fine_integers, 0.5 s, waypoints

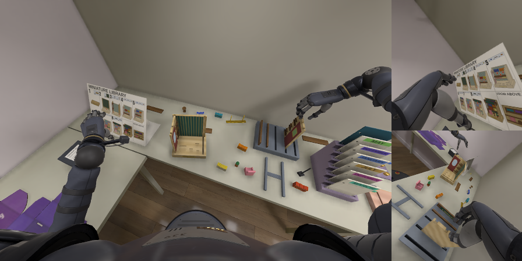R 549 -510 228, 0 0 -100, 21 98 0, 24, tips 15 27 125, 21 66 126, 4 67 125, -13 66 122, -27 69 109. L 500 397 216, 58 27 -76, -69 -32 -64, 96, tips 15 12 123, 21 -106 124, 4 -106 125, -13 -107 122, -28 -104 102. Base. Head 0 52. Camera 125 0 664, 62 0 -79, 0 -100 0
54863,-50984,22762,-3284,-31238,-48,2425,1543,2723,12457,2090,6640,12550,439,6656,12494,-1296,6640,12159,-2743,6853,10897,49952,39719,21568,-21126,13489,-4895,9600,1503,1200,12308,2111,-10569,12422,401,-10624,12529,-1255,-10689,12155,-2816,-10439,10221,0,0,0,14,9081

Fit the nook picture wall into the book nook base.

54977,-51532,21926,-3275,-31245,54,2467,1548,2644,12475,2094,6665,12574,477,6618,12563,-1289,6569,12158,-2720,6932,10902,49947,39776,21499,-21139,13566,-4898,9600,1503,1197,12309,2111,-10566,12424,401,-10619,12530,-1256,-10691,12154,-2816,-10436,10223,-2,0,9,17,9078
